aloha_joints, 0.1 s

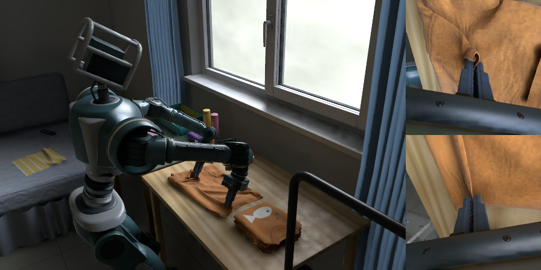R joints 79 25 -114 74 -73 81 -52, 417 -167 774, -45 -5 -89, 88 10 -46, 3. L joints 71 22 -100 69 102 -85 -53, 424 113 774, -46 -5 -89, 88 -15 -45, 3. Torso joints 396. Base. Camera -272 -1196 1674, 45 79 -42, 86 -52 -5
[1.240, 0.378, -1.740, 1.198, 1.777, -1.480, -0.922, 0.03, 1.385, 0.442, -1.991, 1.286, -1.273, 1.405, -0.911, 0.03, 0.396, 0.000, 0.000, 0.000]

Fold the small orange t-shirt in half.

[1.240, 0.371, -1.739, 1.184, 1.779, -1.488, -0.933, 0.20, 1.385, 0.441, -1.990, 1.284, -1.273, 1.405, -0.918, 0.19, 0.396, 0.000, 0.000, 0.000]
